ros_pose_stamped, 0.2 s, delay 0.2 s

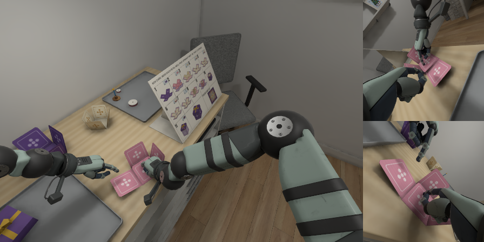R 424 156 9, 10 10 -99, 69 71 14, 0, tips 28 66 79, 24 92 102, 5 34 54, -8 31 49. L 367 314 64, 0 0 -100, -71 71 0, 0, tips 28 -65 79, 24 -92 102, 4 -34 54, -8 -31 50. Base. Camera 134 13 612, 69 8 -72, 12 -99 0
right_pose: {position: {x: 0.4242, y: 0.1560, z: 0.0093}, orientation: {x: 0.378, y: 0.923, z: 0.066, w: 0.030}}
right_gripper: {position: 0.0000}
right_thumb: {thumb_x: 0.0276, thumb_y: 0.0656, thumb_z: 0.0790}
right_index: {index_x: 0.0241, index_y: 0.0924, index_z: 0.1022}
right_middle: {middle_x: 0.0047, middle_y: 0.0341, middle_z: 0.0537}
right_ring: {ring_x: -0.0080, ring_y: 0.0313, ring_z: 0.0495}
left_pose: {position: {x: 0.3667, y: 0.3139, z: 0.0640}, orientation: {x: -0.384, y: 0.923, z: -0.001, w: 0.001}}
left_gripper: {position: 0.0000}
left_thumb: {thumb_x: 0.0277, thumb_y: -0.0655, thumb_z: 0.0791}
left_index: {index_x: 0.0242, index_y: -0.0920, index_z: 0.1024}
left_middle: {middle_x: 0.0044, middle_y: -0.0337, middle_z: 0.0541}
left_ring: {ring_x: -0.0081, ring_y: -0.0312, ring_z: 0.0498}
base: {forward: 0.0000, left: 0.0000, turn_left: 0.000}

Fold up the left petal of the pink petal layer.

right_pose: {position: {x: 0.4205, y: 0.1497, z: 0.0178}, orientation: {x: 0.372, y: 0.926, z: 0.065, w: 0.029}}
right_thumb: {thumb_x: 0.0272, thumb_y: 0.0653, thumb_z: 0.0789}
right_index: {index_x: 0.0249, index_y: 0.0925, index_z: 0.1013}
right_middle: {middle_x: 0.0046, middle_y: 0.0332, middle_z: 0.0538}
right_ring: {ring_x: -0.0079, ring_y: 0.0317, ring_z: 0.0500}
left_pose: {position: {x: 0.3629, y: 0.3170, z: 0.0596}, orientation: {x: -0.364, y: 0.932, z: -0.009, w: 0.005}}
left_thumb: {thumb_x: 0.0275, thumb_y: -0.0655, thumb_z: 0.0797}
left_index: {index_x: 0.0242, index_y: -0.0919, index_z: 0.1025}
left_middle: {middle_x: 0.0044, middle_y: -0.0333, middle_z: 0.0544}
left_ring: {ring_x: -0.0081, ring_y: -0.0311, ring_z: 0.0496}
base: {forward: 0.0001, left: 0.0000, turn_left: 0.000}
